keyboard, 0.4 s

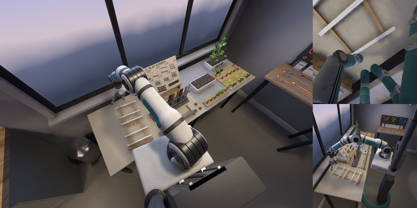R -305 858 639, 0 100 0, -44 1 90, 22, tips 0 -19 147, 109 -35 133, 11 16 147, -11 15 147, -113 -37 129. Base. Camera 1015, 0 83 55, 100 0 0

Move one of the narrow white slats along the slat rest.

> a6 f82 w10 e1 x1
